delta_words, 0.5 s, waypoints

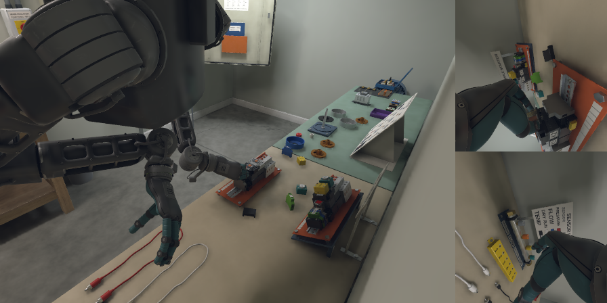R -163 473 392, -47 72 -51, 76 4 -64, 96, tips 15 -12 123, 21 106 124, 4 106 125, -13 107 122. L 71 590 837, 58 42 70, -77 0 64, 12, tips 15 -28 124, 16 -65 125, 7 -45 62, -10 -43 56. Base. Camera 687, 1 51 86, 100 -2 0

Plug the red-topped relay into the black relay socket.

R right 0t500500500i500500500r500500500 L right 5 down 23 away 3 tipright 2 close 12t502476491i504524491m500500500r500500500 B500500500
